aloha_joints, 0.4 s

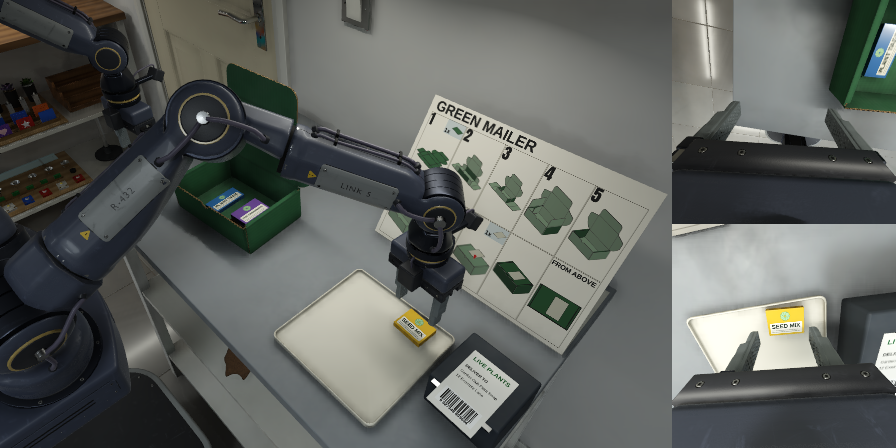R joints -2 58 -68 62 40 72 -46, 537 -483 73, 0 0 -100, -8 -100 0, 63. L joints -5 22 5 112 -28 54 34, 407 181 112, 0 1 -100, 10 -99 -1, 110. Torso joints 472. Base. Camera 89 -736 711, 52 52 -68, 71 -70 1
[-0.092, 0.378, 0.093, 1.954, -0.482, 0.938, 0.595, 1.00, -0.041, 1.020, -1.195, 1.088, 0.698, 1.257, -0.806, 0.57, 0.472, 0.000, 0.000, 0.000]

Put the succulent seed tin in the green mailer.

[-0.092, 0.378, 0.093, 1.954, -0.482, 0.938, 0.595, 1.00, -0.014, 1.048, -1.168, 1.088, 0.710, 1.222, -0.813, 0.70, 0.472, 0.000, 0.000, 0.000]
